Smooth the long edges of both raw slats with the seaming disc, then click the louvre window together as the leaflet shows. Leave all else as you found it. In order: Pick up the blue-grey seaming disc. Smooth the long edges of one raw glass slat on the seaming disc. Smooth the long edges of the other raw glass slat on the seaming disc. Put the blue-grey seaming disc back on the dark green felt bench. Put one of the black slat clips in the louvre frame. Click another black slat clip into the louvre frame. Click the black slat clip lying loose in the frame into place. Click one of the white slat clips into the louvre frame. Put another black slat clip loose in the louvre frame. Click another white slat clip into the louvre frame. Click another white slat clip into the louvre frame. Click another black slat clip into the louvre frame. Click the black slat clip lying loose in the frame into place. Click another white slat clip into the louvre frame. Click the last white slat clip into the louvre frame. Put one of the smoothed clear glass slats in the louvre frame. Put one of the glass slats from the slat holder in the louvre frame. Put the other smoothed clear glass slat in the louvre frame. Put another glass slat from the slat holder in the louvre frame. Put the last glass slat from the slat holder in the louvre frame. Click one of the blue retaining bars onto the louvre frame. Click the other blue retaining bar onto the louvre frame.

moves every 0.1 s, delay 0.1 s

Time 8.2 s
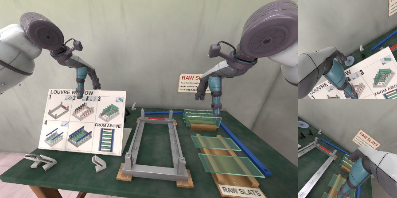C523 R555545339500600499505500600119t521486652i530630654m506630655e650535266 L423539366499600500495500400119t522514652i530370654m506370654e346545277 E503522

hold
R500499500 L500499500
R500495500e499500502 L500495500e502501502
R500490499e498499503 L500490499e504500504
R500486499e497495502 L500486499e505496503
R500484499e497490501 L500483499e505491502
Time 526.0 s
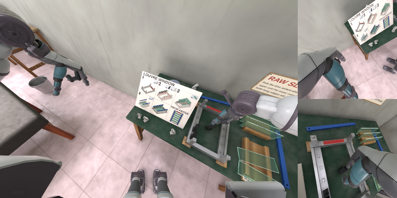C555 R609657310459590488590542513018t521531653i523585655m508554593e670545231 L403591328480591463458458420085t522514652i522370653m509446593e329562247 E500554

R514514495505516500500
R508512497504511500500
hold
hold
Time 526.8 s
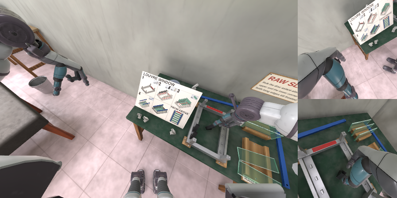C555 R612662310458591499591542502018t521531653i523585655m508554593e670545230 L403591328480591463458458420085t522514652i522370653m509446593e329562247 E500554

R490527503499499501500
R490523502
R493514500
hold
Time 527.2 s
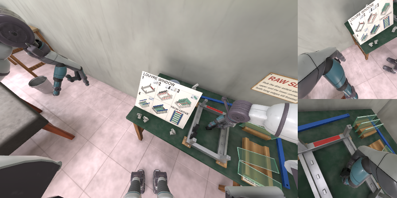C555 R608671310457590498590543502018t521531653i523585655m508554593e669548237 L403591328480591463458458420085t522514652i522370653m509446593e329562246 E500554

hold
hold
Rt500501500i500496499
Rt500505500i500493499
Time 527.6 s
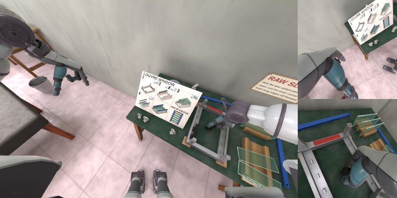C555 R608671310457590498590543502018t521531653i523584655m508554593e669548238 L403591328480591463458458420085t522514652i522370653m509446593e329562247 E500554

Ri500494500
Rt500504500
Rt500503500i501496500
Rt500503500i501494500
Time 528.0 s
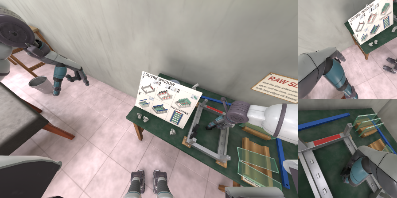C555 R608671310457590498590543502010t522536653i523578655m508554593e669548237 L403591328480591463458458420085t522514652i522370653m509446593e329562247 E500554

Rt500504500
Rt500504500i500495500
Rt500504500i501495500
Rt500504500i501495500
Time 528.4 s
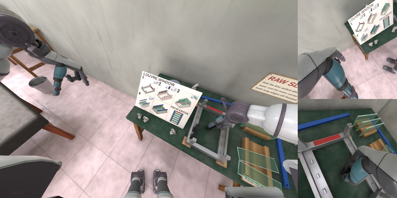C555 R608671310457590498590543502003t522540653i524572655m508554593e669548237 L403591328480591463458458420085t522514652i522370653m509446593e329562247 E500554

Rt500503499i501496499
Rt501510497i502489496m500500497
Rt502518494i503482493m500499496
Rt502521493i503480492m500500496
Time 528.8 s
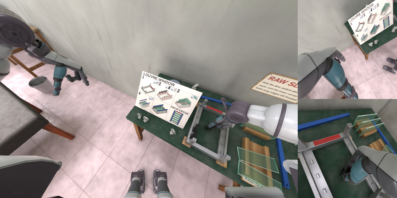C555 R609671310457590498590543502000t522541653i525570655m508554591e669548237 L403591328480591463458458420085t522514652i522370653m509446593e329562247 E500554

Ri503480492m500500496
Rm501500496
Rm501500496
Rm500500496
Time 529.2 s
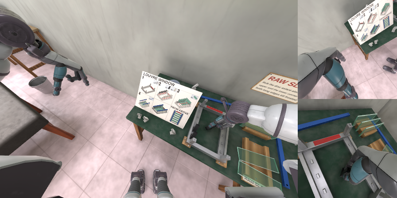C555 R609671310457590498590543502000t521542653i526569655m509554585e669548237 L403591328480591463458458420085t522514652i522370653m509446593e329562247 E500554

hold
Rt504520494m500500496
hold
hold
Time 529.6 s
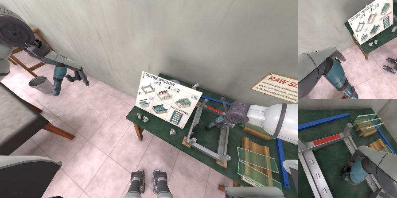C555 R609671310457590498590543502000t522543653i526569655m509554581e669548237 L403591328480591463458458420085t522514652i522370653m509446593e329562247 E500554

Rm500501498
hold
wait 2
R495490503500493500500
R490480506500485500500
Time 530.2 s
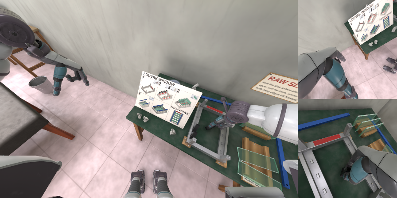C555 R608671310457590498590543502000t522543653i526569655m509555579e669548237 L403591328480591463458458420085t522514652i522370653m509446593e329562247 E500554

R487479508500481500500
R487487507500482500500
R486491507500482500500t505520493m500501500
R486492508500482500500
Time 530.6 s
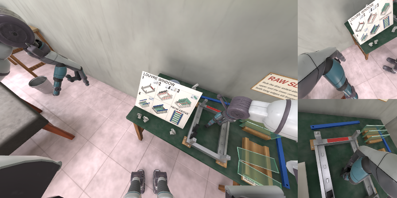C555 R603664313459590487587543525000t522543653i526570655m509555579e669548238 L403591328480591463458458420085t522514652i522370653m509446593e329562247 E500554

R486493508500482500500e499498510
R486493508500482500500e500497509
R486492507501482500500e498498510
R485494506500482500500
